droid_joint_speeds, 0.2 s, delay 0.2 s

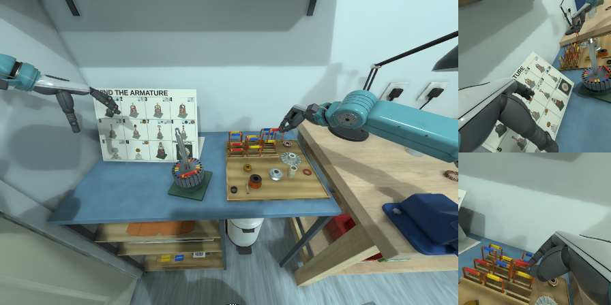R joints 88 72 -76 108 62 -43 69, 602 -307 993, 27 46 -85, 95 -26 16, 0, tips 15 38 124, 17 53 126, 6 44 66. L joints 103 34 -63 39 101 -84 -38, 666 290 1067, -5 -14 -99, -68 73 -7, 96, tips 15 12 123, 21 -106 124, 4 -106 125. Torso joints 242. Base. Head -12 42. Camera 177 -17 1303, 73 -15 -67, -21 -98 0

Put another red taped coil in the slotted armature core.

[0.00, 0.00, 0.00, 0.00, 0.00, 0.00, 0.00, 1.00, 0.000, 0.000, 0.000, 0.000, 0.000, 0.000, 0.000, 0.005, -0.001, 0.00, 0.00, 0.00, 0.00, 0.00, 0.00, 0.00, 0.00, 0.000, 0.000, 0.000, 0.000, 0.000, 0.000, 0.000, 0.000, 0.000, 0.000, 0.000, 0.000, 0.00, 0.00, 0.00]
